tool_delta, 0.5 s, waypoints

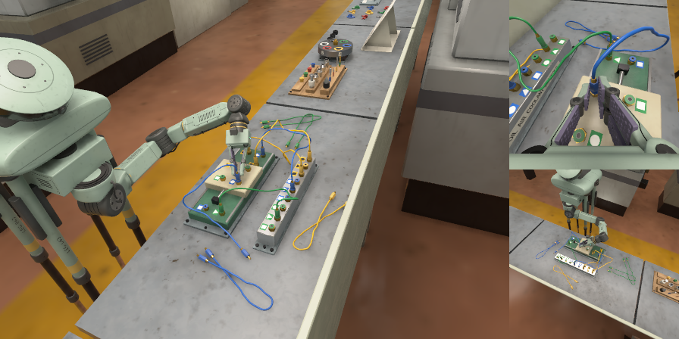R -131 774 950, -6 64 -77, -99 5 13, 13. Base. Camera 893, -6 63 77, 100 9 0

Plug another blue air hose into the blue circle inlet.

R486500514499495499488 B500500500
